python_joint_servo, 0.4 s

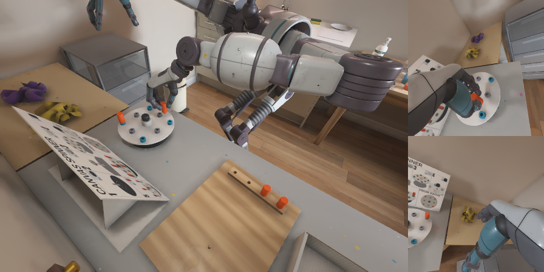R joints 147 42 -81 106 78 -91 63, 747 -105 1160, 0 0 -100, 100 0 0, 119, tips 21 -14 152, 30 130 154, 6 130 155. L joints -30 118 70 123 80 -54 37, 681 181 942, -1 0 -100, -87 50 1, 11, tips 21 -43 152, 34 -74 154, 7 -75 154. Torso joints 294. Camera 861 782 1405, -37 -58 -72, -87 48 6
right.servo_j([2.559, 0.730, -1.421, 1.852, 1.363, -1.593, 1.104])
right.gripper.move(0.119)
right.move_thumb(0.021, -0.014, 0.152)
right.move_index(0.030, 0.130, 0.154)
right.move_middle(0.006, 0.130, 0.155)
left.servo_j([-0.528, 2.065, 1.223, 2.149, 1.388, -0.945, 0.639])
left.gripper.move(0.011)
left.move_thumb(0.021, -0.043, 0.152)
left.move_index(0.034, -0.074, 0.154)
left.move_middle(0.007, -0.075, 0.154)
torso.move(0.294)

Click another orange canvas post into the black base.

right.servo_j([2.559, 0.729, -1.421, 1.853, 1.363, -1.593, 1.106])
left.servo_j([-0.567, 2.272, 1.244, 2.065, 1.327, -0.930, 0.796])
left.gripper.move(0.000)
left.move_thumb(0.025, -0.080, 0.134)
left.move_index(0.030, -0.051, 0.144)
left.move_middle(0.007, -0.054, 0.143)
